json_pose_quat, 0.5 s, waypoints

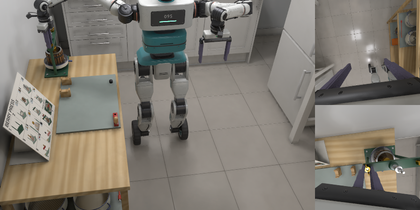R 55 -715 232, 0 0 -100, -96 28 0, 19. L 492 181 335, 0 0 -100, 0 -100 0, 128. Base. Camera 1965 -377 1354, -74 13 -66, 16 99 1
{"right": {"position": [0.055, -0.715, 0.232], "rotation": [0.002, -0.599, 0.801, -0.001], "gripper": 0.019}, "left": {"position": [0.492, 0.181, 0.335], "rotation": [0.000, 1.000, 0.000, 0.000], "gripper": 0.128}, "base": [0.000, 0.000, 0.000]}

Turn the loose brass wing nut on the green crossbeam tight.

{"right": {"position": [0.053, -0.716, 0.232], "rotation": [0.002, -0.140, 0.990, 0.001], "gripper": 0.055}}
